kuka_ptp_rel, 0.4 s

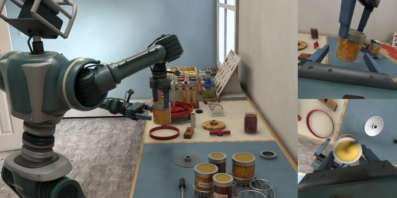R joints 113 34 -121 91 -71 73 70, 504 -183 222, 0 0 -100, -36 -93 0, 82. L joints 59 19 -89 80 9 14 -128, 499 -144 167, 24 -97 -9, -97 -25 1, 108. Torso joints 462. Base. Camera -719 -1131 699, 74 61 -28, 63 -78 -5

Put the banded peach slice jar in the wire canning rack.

R: PTP_REL {A1 4.29, A2 15.04, A3 -2.75, A4 4.97, A5 -2.90, A6 3.36, A7 2.28}
R: GRIP(73.0)
L: PTP_REL {A1 -0.02, A2 -0.03, A3 -0.01, A4 -0.12, A5 0.00, A6 0.09, A7 0.00}
